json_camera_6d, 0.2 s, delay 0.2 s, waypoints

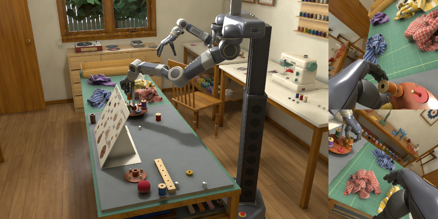R 19 -387 2234, 2 92 39, -98 9 -17, 96, tips 15 -12 123, 21 106 124, 4 106 125, -13 107 122, -28 104 102. L -223 -99 2026, -3 93 38, 58 32 -75, 24, tips 15 -28 124, 24 -67 125, 7 -66 125, -10 -43 56, -22 -42 51. Base. Camera 841, -2 -92 -39
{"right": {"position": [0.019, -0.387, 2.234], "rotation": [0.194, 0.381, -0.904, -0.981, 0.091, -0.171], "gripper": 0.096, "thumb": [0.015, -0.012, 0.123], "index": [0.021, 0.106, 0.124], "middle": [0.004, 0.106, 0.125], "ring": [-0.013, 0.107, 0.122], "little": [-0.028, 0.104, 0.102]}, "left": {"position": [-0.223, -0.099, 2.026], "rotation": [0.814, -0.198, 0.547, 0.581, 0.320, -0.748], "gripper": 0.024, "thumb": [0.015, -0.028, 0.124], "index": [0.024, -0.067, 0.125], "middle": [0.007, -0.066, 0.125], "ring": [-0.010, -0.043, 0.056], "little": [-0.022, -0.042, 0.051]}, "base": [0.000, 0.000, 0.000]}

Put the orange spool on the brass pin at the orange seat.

{"right": {"position": [0.020, -0.387, 2.234], "rotation": [0.194, 0.382, -0.904, -0.981, 0.092, -0.172], "gripper": 0.096, "thumb": [0.015, -0.012, 0.123], "index": [0.021, 0.106, 0.124], "middle": [0.004, 0.106, 0.125], "ring": [-0.013, 0.107, 0.122], "little": [-0.028, 0.104, 0.102]}, "left": {"position": [-0.223, -0.070, 2.039], "rotation": [0.813, -0.197, 0.547, 0.581, 0.321, -0.748], "gripper": 0.010, "thumb": [0.016, -0.042, 0.120], "index": [0.023, -0.062, 0.123], "middle": [0.006, -0.060, 0.123], "ring": [-0.010, -0.043, 0.056], "little": [-0.021, -0.041, 0.051]}, "base": [0.001, 0.000, -0.001]}
